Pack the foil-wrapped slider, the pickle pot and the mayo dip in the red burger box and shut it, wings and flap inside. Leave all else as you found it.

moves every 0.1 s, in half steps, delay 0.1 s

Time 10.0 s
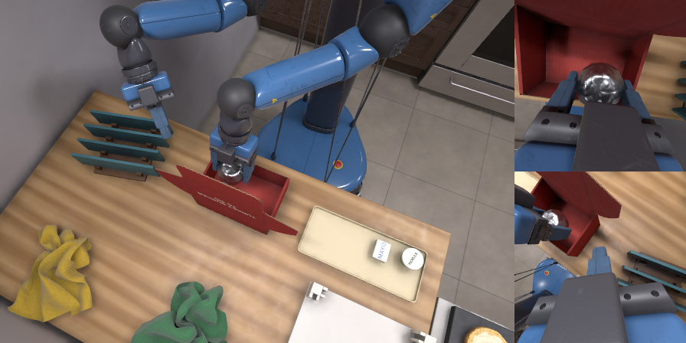C568 R443661335522579442407500464000e489636417 L478685320488596475409500541071e556620370

L500568497
L500562500
L500550503
L500536503
L500524500
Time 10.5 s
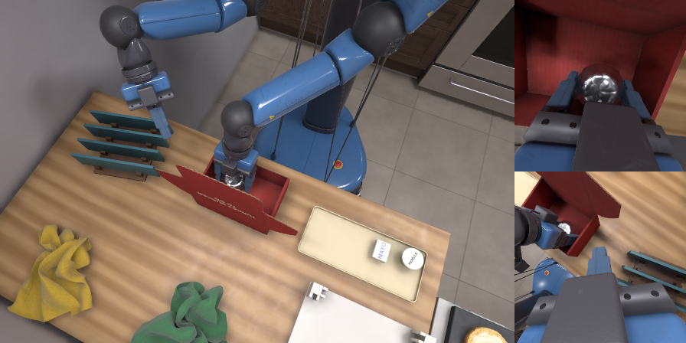C568 R443661335522579443407500464000e489636417 L478701320488596475409500541071e552616368

L500512500
L499502499500502500511
L500500500
L501500501500500500500
hold
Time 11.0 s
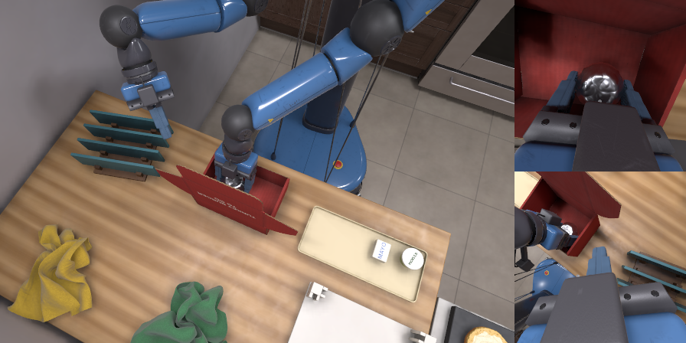C568 R443661335522579443407500464000e489636417 L478703320488596475409500541076e551615367

L500498500
hold
hold
hold
L501472501
L503442500
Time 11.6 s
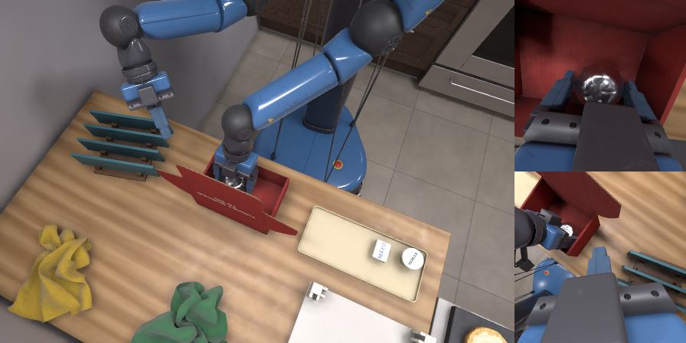C568 R443661335522579443407500464000e489636417 L478700320488596475409500541082e552617368

L507418498
L517410494500500500483
L545428481
L572456466
L592482457501500499500
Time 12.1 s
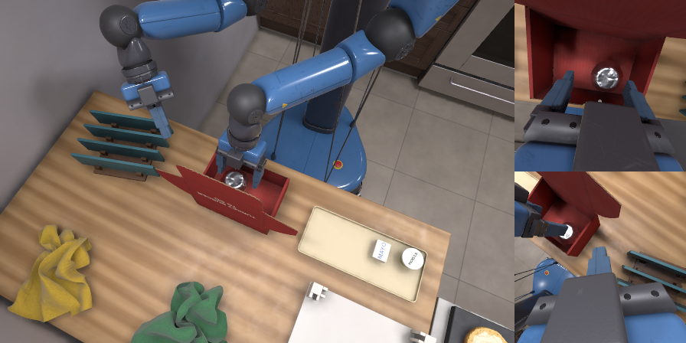C568 R443661335522579442407500464000e489636417 L487681316488596475409499542076e564625370

L597496454
L597502454501498499500
L597504457
L597504457
L596504455501500499500
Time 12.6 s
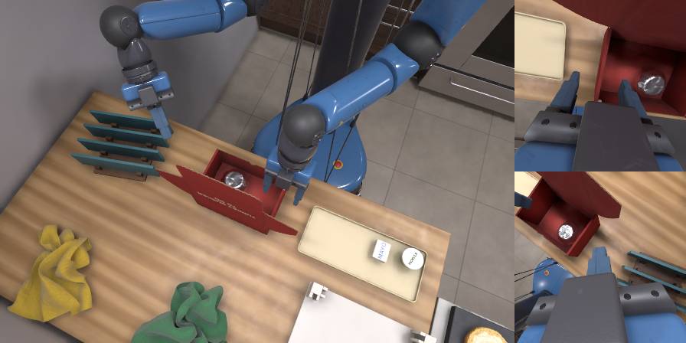C568 R443661335522579442407500464000e489636417 L514681304488596476409499541065e580632371

L596506455
L595510457
L596514455
L595516457
L595518457
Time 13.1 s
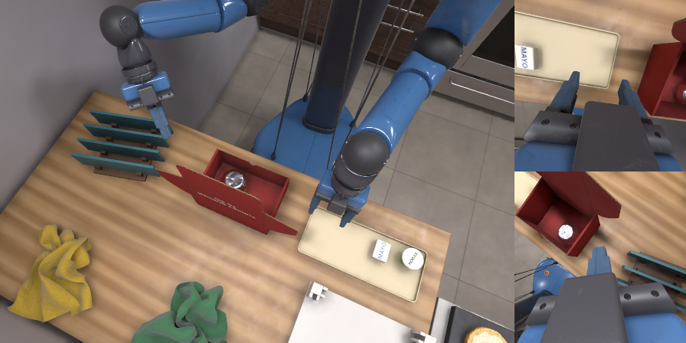C568 R443661335522579442407500464000e489636417 L540684292489597477409499541065e591634371

L595518457501500499500
L593520458
L593520458
L595520457
L593518455
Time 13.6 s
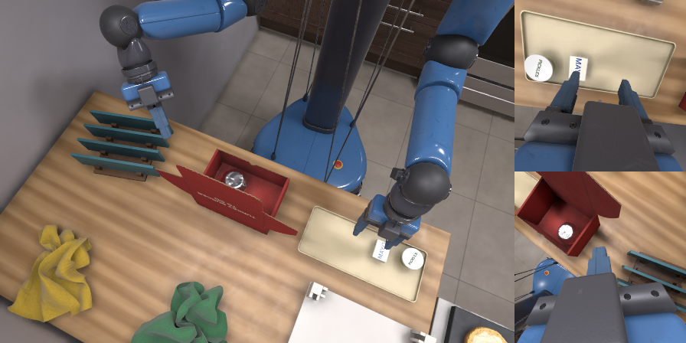C568 R443661335522579442407500464000e489636417 L566690279489597478409499541065e597635369

L589518460
L582518464500500497500
L565514471
L546508480
L524504489
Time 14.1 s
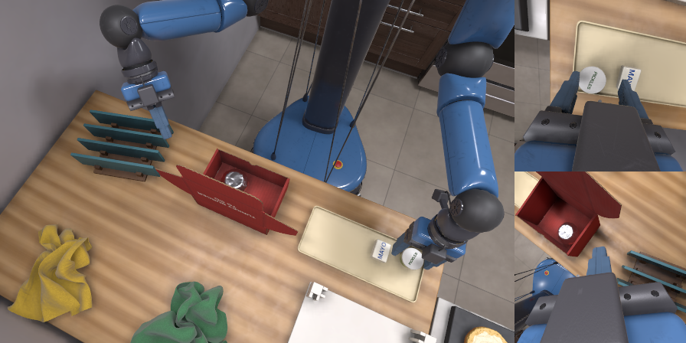C568 R443661335522579443407500464000e489636417 L586694271489597478409500541065e602633363

hold
hold
hold
hold
L500520503
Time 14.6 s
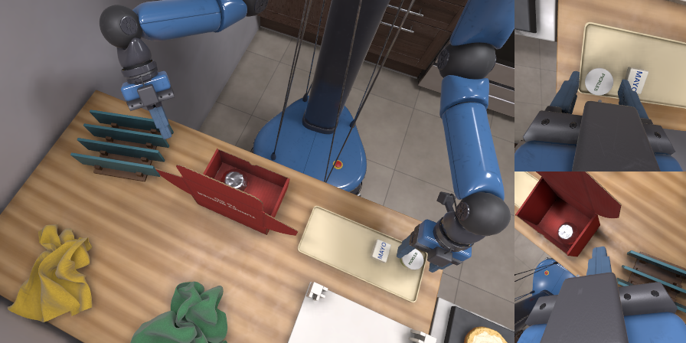C568 R443661335522579443407500464000e489636417 L586694270490597478409500541065e602633362

L502538504500500500497
L500536503
L500522500
L500510500
L501502501500500500497
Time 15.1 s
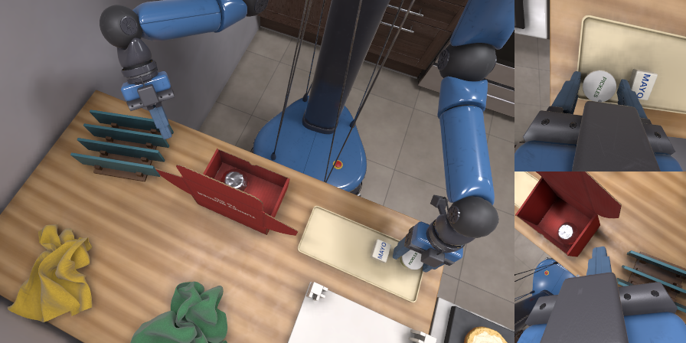C568 R443661335522579443407500464000e489636417 L586702271490597478409500541062e602633362

hold
hold
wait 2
L499500501500500500497
hold
L500500500500500500497
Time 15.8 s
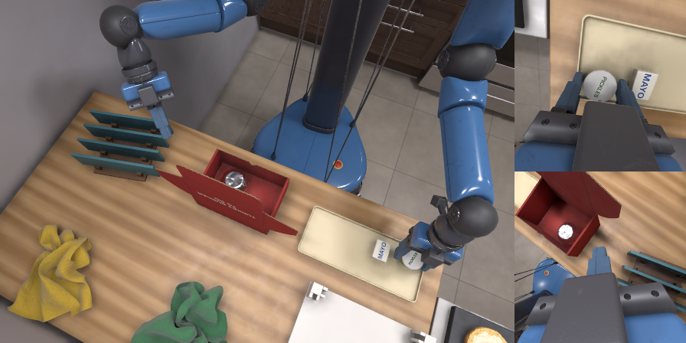C568 R443661335522579443407500464000e489636417 L587702271490597478409500541056e602633362

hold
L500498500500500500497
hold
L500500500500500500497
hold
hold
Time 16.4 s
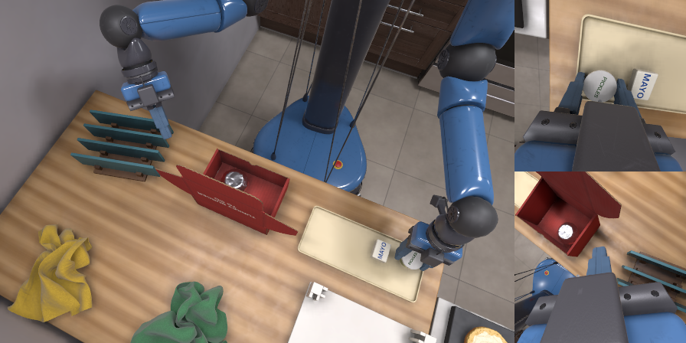C568 R443661335522579443407500464000e489636417 L586702271490597478409500541050e602633362

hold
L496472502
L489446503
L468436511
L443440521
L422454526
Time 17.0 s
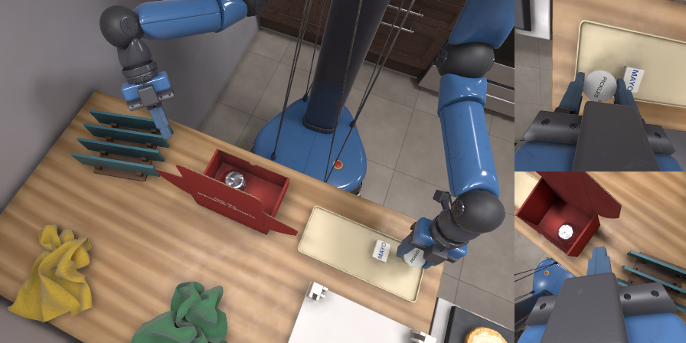C568 R443661335522579443407500464000e489636417 L581691272490597478409500541051e600634365

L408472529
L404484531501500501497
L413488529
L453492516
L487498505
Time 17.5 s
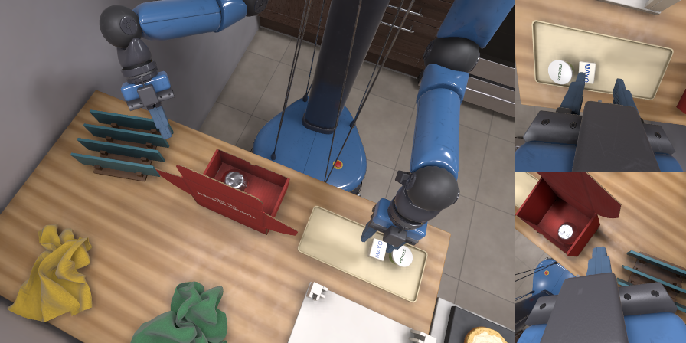C568 R443661335522579443407500464000e489636417 L558685280490597478409500541047e594634367

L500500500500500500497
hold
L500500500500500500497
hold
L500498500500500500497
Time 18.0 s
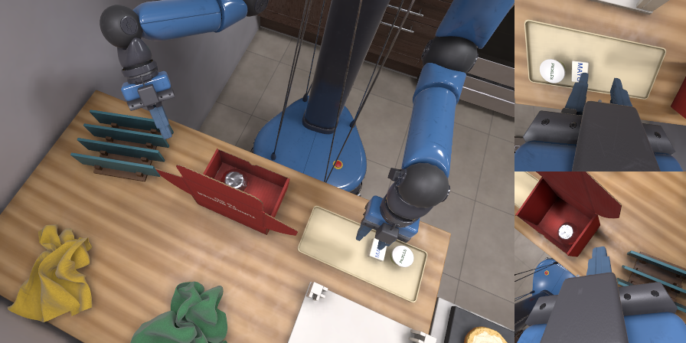C568 R443661335522579443407500464000e489636417 L558685280490597478409500541039e594634367

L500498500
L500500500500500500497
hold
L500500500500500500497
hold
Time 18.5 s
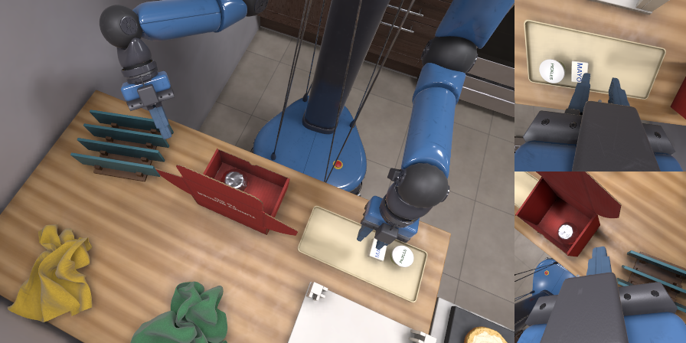C568 R443661335522579443407500464000e489636417 L558685280490597478409500541030e594634367

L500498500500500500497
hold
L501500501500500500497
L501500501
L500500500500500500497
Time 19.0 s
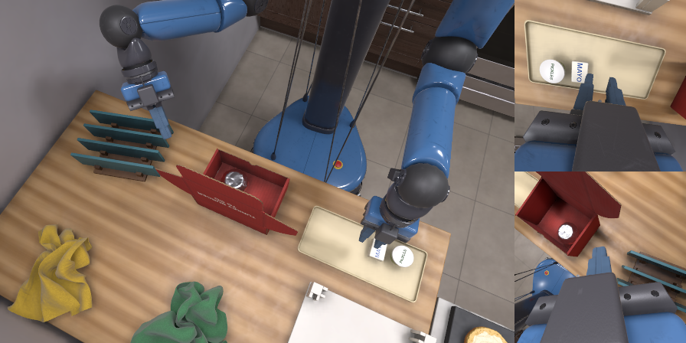C568 R443661335522579443407500464000e489636417 L558685280490597478409500541024e594634367

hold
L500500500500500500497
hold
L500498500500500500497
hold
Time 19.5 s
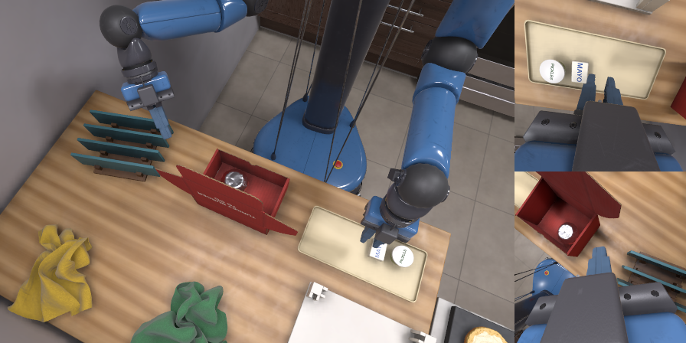C568 R443661335522579443407500464000e489636417 L558685280490597478409500541018e594633366

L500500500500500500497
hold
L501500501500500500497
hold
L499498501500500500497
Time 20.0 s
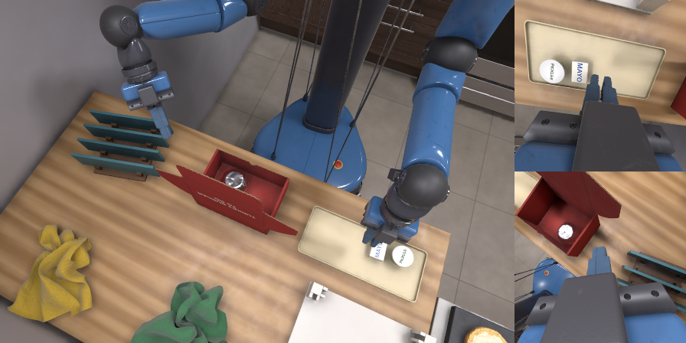C568 R443661335522579443407500464000e489636417 L558685280490597478409500541008e594633366

L501500499500504500540
L508502497500512500540
L515506495500520500540
L522510493500526500540
L527510492500532500540
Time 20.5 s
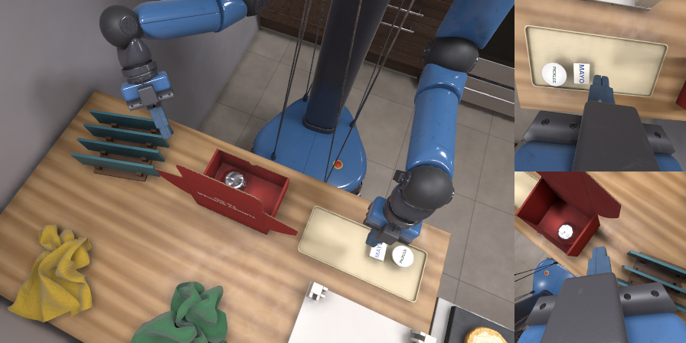C568 R443661335522579443407500464000e489636417 L560685279488597479414500551011e595633366

L525510491500534500540
L525510491499536501532
L527510492500536500500
L527510492500534500500
L527510492500534500500
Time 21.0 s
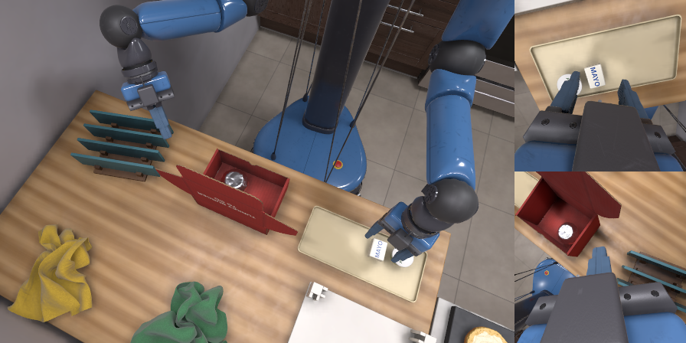C568 R443661335522579443407500464000e489636417 L567688277481597485435500576064e598633363

L527510492500534500500
L527512492500536500500
L528512490499536499500
L527510492500534500500
L525510493500534500500
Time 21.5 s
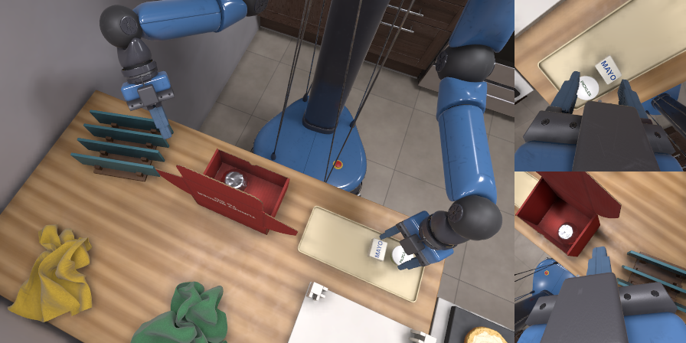C568 R443661335522579443407500464000e489636417 L574692274477597491464500593064e600631358

L525508493500532500500
L521508495500526500500
L515506495500520500500
L511504497499514499500
hold
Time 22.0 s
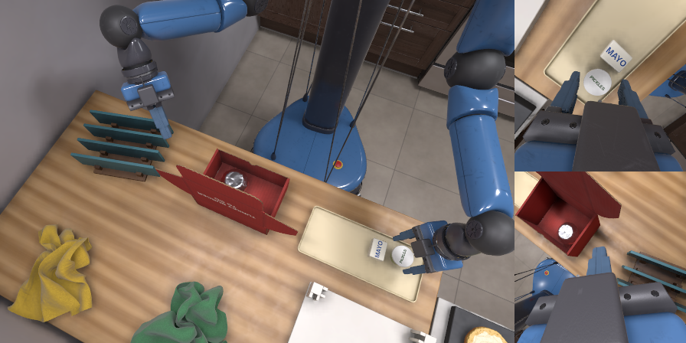C568 R443661335522579443407500464000e489636417 L580694273476597497489500599064e602629353

hold
hold
L503518500
L503536500501500501497
L503536500
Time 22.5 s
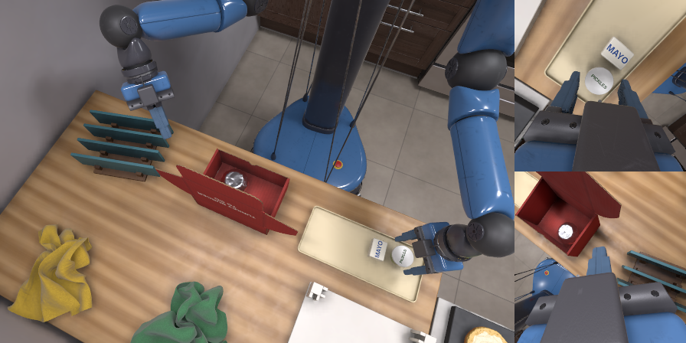C568 R443661335522579442407500464000e489636417 L581697273476597497490500599064e602629353

L501524499
L500512500499500499497
hold
hold
hold
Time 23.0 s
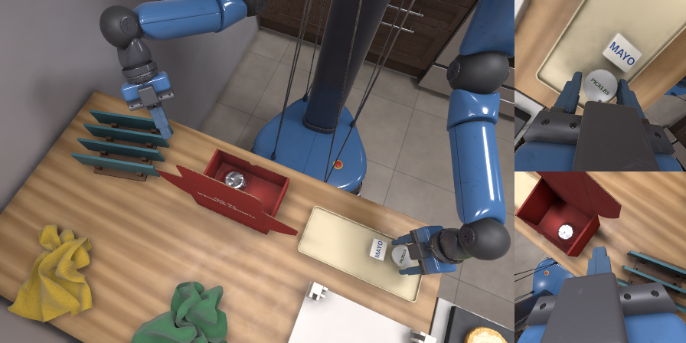C568 R443661335522579443407500464000e489636417 L581702272476597497490500599058e602628352

hold
hold
L501500501500500500497
hold
L500498500
L500498500500500500497
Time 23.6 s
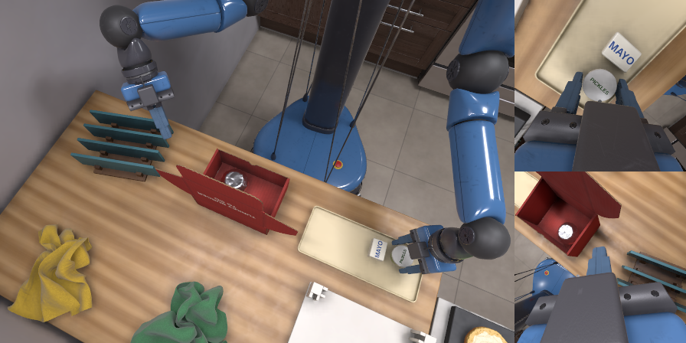C568 R443661335522579443407500464000e489636417 L581702273476597497490500599055e602628352

hold
L500500500500500500497
hold
L500500500500500500497
hold
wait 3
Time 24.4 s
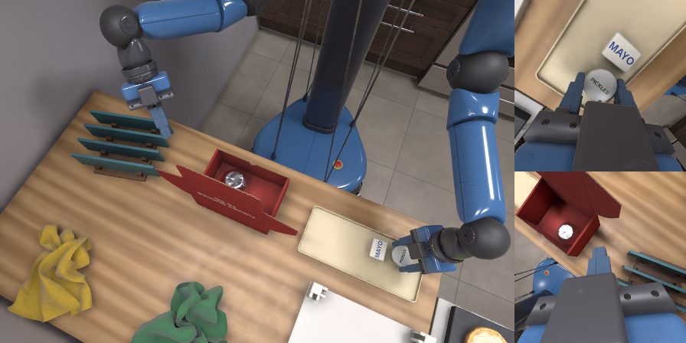C568 R443661335522579443407500464000e489636417 L581702273476597497490500599050e602628352

L500472500
L497444500
L485426505500498500500
L467420513500492500500
L447438519503480500500
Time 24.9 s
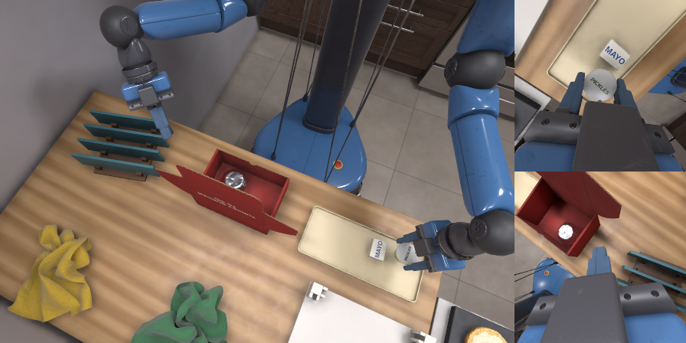C568 R443661335522579443407500464000e489636417 L577687274476597496487501599050e601630355

L429462524503470500500
L413480526500466500500
L404490531500466500500
L402492532500466500500
L405492532499464501500
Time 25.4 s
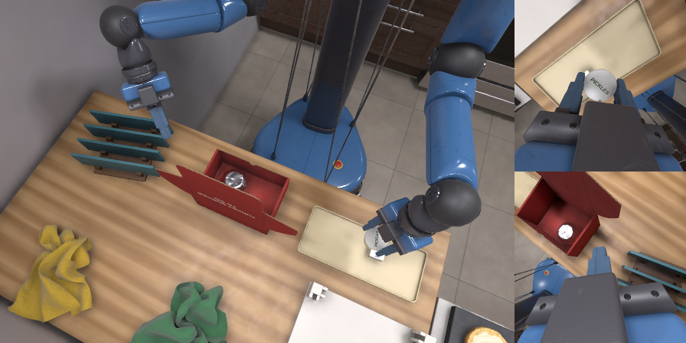C568 R443661335522579443407500464000e489636417 L554681281479597490457500591050e594632362

L405492532500464503500
L402492532501464501500
L404492534500466500500
L405494532500466500500
L405494532501464501500
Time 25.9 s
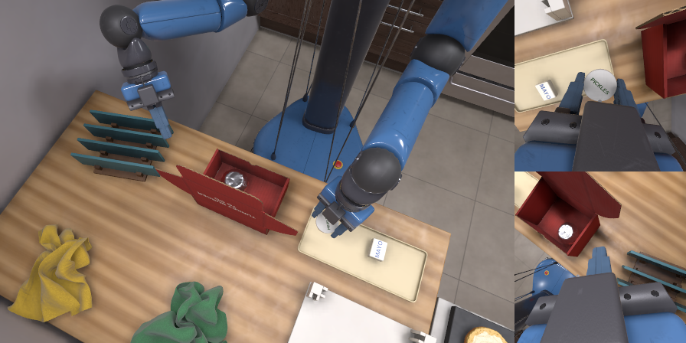C568 R443661335522579443407500464000e489636417 L530679289483597484432501574050e586631364

L404494531500464503500
L404498534499470501500
L406500533500474500500
L411500532500476500500
L418500527501480501500
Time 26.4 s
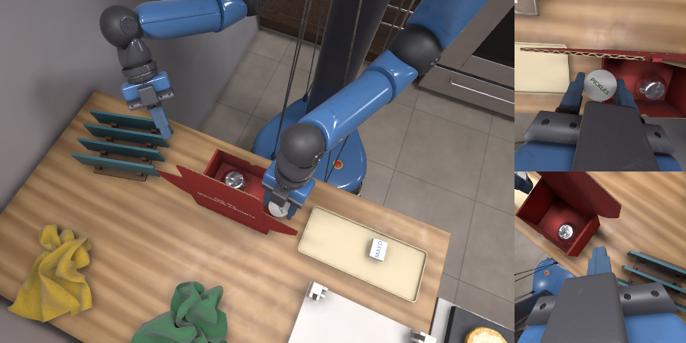C568 R443661335522579443407500464000e489636417 L502679299489597479413501549050e569625363

L433502522501484501500
L454502517500488500500
L478500509
hold
hold
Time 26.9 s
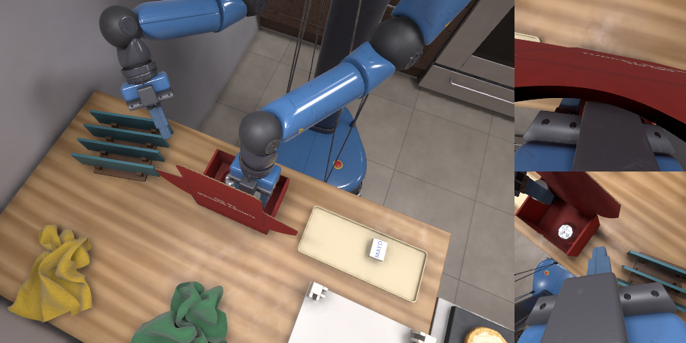C568 R443661335522579443407500464000e489636417 L490679303491597478409500541050e561620362

hold
hold
L500524500
L500548500
L500564500
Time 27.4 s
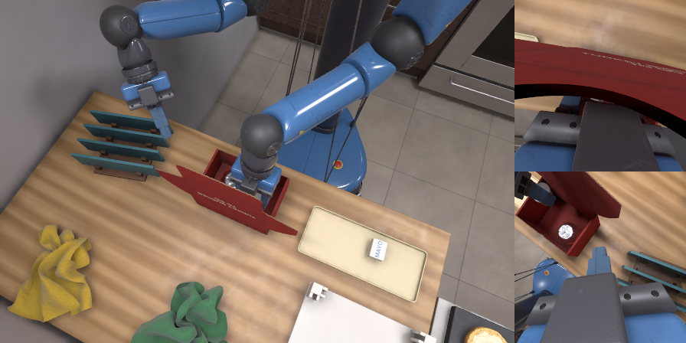C568 R443661335522579443407500464000e489636417 L491683303491597478409500541050e561620362

L500570500
L501564501
L501550501
L501536501
L500524500
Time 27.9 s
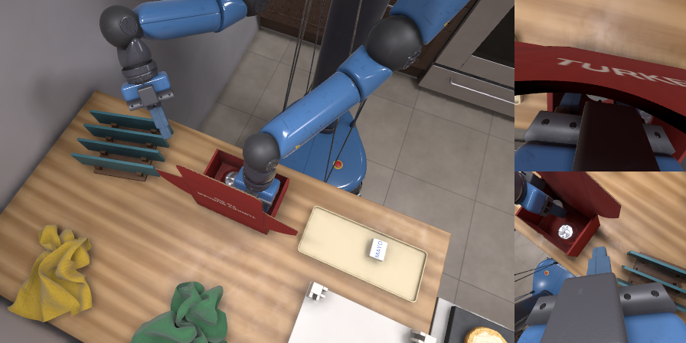C568 R443661335522579443407500464000e489636417 L491700303491597478409500541050e558617360

L500512500
L500504500499500501509
hold
hold
hold
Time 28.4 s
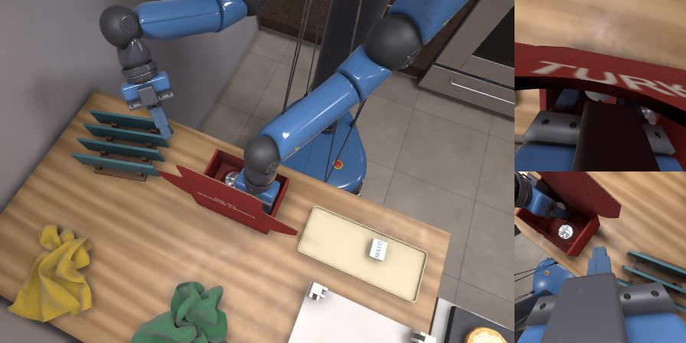C568 R443661335522579443407500464000e489636417 L491702303490597478409500541059e558617359

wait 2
L500470500
L500438500
L501414499
L508406500501500499489
L538422500504498498500
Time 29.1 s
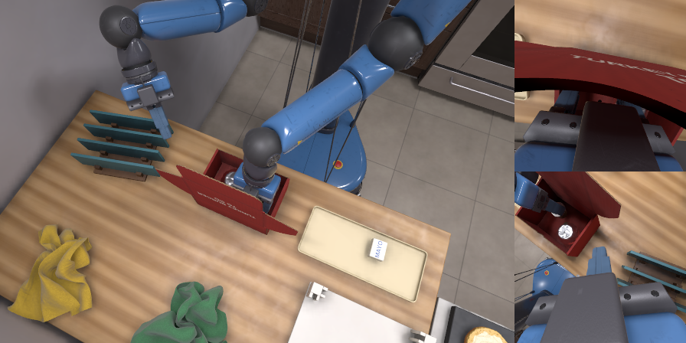C568 R443661335522579443407500464000e489636417 L491691303490597478409500541059e561620362

L572450499506498497500
L596480496508496497500
L606502492508496497500
L608516483507498495500
L605520472506498497500
